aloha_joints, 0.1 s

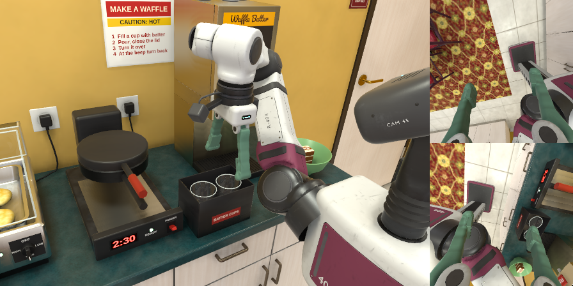R joints 37 137 114 -33 106 -150, 193 -272 370, 1 -2 -100, -4 -100 2, 100. L joints 16 147 100 -31 97 -170, 270 288 377, 0 0 -100, 0 -100 0, 100. Torso joints 715. Camera 509 170 689, -48 -74 -47, -85 52 6
[0.280, 2.560, 1.742, -0.549, 1.693, -2.964, 1.00, 0.654, 2.390, 1.993, -0.583, 1.842, -2.611, 1.00, 0.715]

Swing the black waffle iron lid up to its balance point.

[0.278, 2.562, 1.742, -0.548, 1.690, -2.964, 1.00, 0.630, 2.309, 1.972, -0.721, 1.863, -2.498, 1.00, 0.715]
